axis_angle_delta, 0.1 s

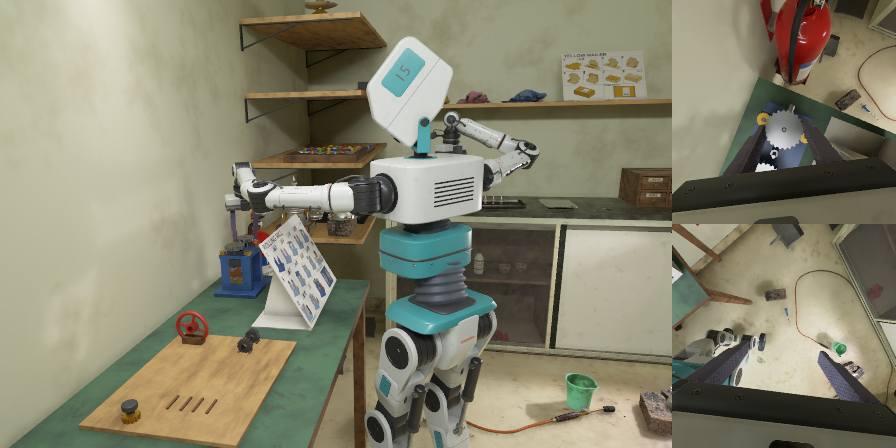R 300 -400 339, 0 0 -100, 0 -100 0, 128. L 647 332 190, 20 -6 -98, -28 -96 0, 66. Base. Camera -958 1050 659, 79 -56 -24, -58 -81 -2

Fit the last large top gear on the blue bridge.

right position: 0.0 0.0 0.0
left rotation: 0.05 -0.99 -0.11 0.1; gripper: 7.9
base: 0.0 0.0 0.0
